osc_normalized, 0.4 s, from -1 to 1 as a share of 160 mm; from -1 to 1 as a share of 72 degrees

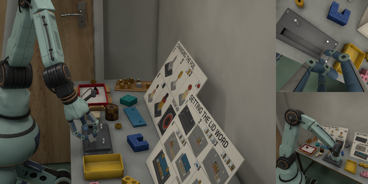R 245 -366 70, 40 -1 -91, 5 -100 3, 25, tips 0 29 102, 16 8 148, -14 7 147. Base. Camera 183 -1805 901, 15 89 -42, 99 -16 1

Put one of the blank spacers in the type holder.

[-0.017, 0.011, -0.044, -0.014, -0.021, -0.014, 0.86, 0.000, 0.000, 0.000, 0.000, 0.000, 0.000, 0.000, 0.000, 0.000, 0.000, 0.000, 0.000]
